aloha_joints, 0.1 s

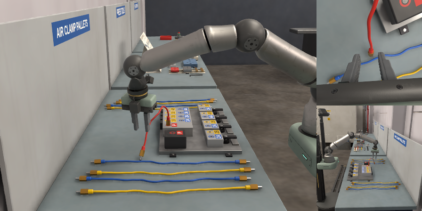R joints -23 54 -31 63 16 72 106, 687 49 116, -5 -16 -99, -94 33 0, 32. Torso joints 487. Base. Camera 587 1189 552, 3 -95 -30, -100 -3 -2
[-0.394, 0.951, -0.539, 1.093, 0.286, 1.251, 1.851, 0.29, 0.487, 0.000, 0.000, 0.000]

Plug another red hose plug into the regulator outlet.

[-0.396, 0.967, -0.544, 1.098, 0.309, 1.242, 1.918, 0.29, 0.487, 0.000, 0.000, 0.000]
